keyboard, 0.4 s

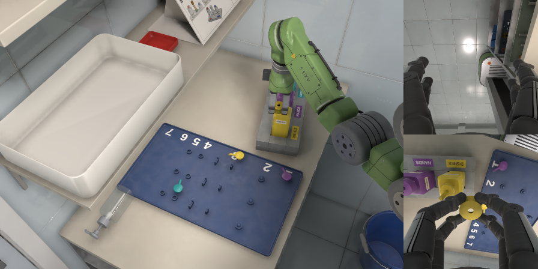R 175 816 774, 1 100 0, -22 1 -98, 11, tips 19 -14 146, 18 14 146, -18 15 146, -18 -14 146. L -259 830 108, 0 100 0, 51 0 86, 126, tips 18 74 147, 18 -74 147, -18 -74 147, -18 74 147. Base. Camera 1873, -5 77 64, 100 7 0

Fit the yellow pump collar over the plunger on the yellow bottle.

R> d8 r12 w13 q16 x11 index 1 -1 -1 middle 1 -1 -1 ring 1 1 -1
